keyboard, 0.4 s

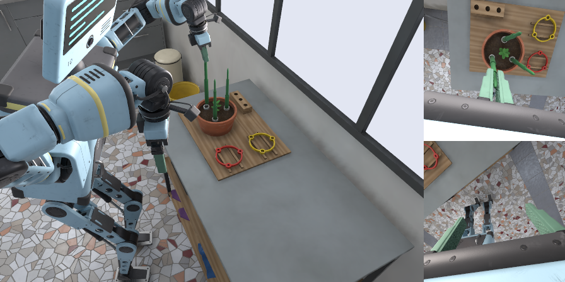R -129 551 502, 0 100 0, 6 0 -100, 110. L -33 631 1081, 17 98 5, 31 0 -95, 7. Base. Camera 986, -1 72 69, 100 1 0

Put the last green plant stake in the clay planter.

L> a1 f28 x7
